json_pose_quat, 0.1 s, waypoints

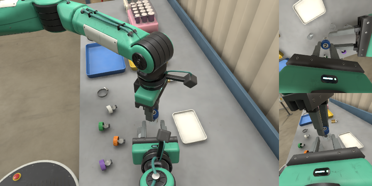R 681 -121 125, 22 93 -30, 97 -23 0, 42. L 687 -90 148, -1 0 -100, -63 -78 1, 31. Camera 591 -436 619, 12 67 -73, 97 -24 -6
{"right": {"position": [0.681, -0.121, 0.125], "rotation": [0.366, -0.633, -0.499, -0.466], "gripper": 0.042}, "left": {"position": [0.687, -0.090, 0.148], "rotation": [0.003, 0.943, -0.334, -0.006], "gripper": 0.031}}

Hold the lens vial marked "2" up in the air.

{"right": {"position": [0.687, -0.098, 0.116], "rotation": [0.366, -0.632, -0.502, -0.463], "gripper": 0.036}, "left": {"position": [0.687, -0.089, 0.148], "rotation": [0.003, 0.941, -0.337, -0.007], "gripper": 0.018}}
